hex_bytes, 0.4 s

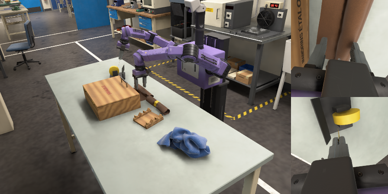R -246 606 1765, -34 94 -3, -94 -34 -8, 1. L -88 706 1433, -6 100 -4, 86 7 50, 52. Base. Camera 1644, -4 48 87, 100 8 0

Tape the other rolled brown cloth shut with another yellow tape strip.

800800800800800800FFF84589A8CD8E88007FC732800800800
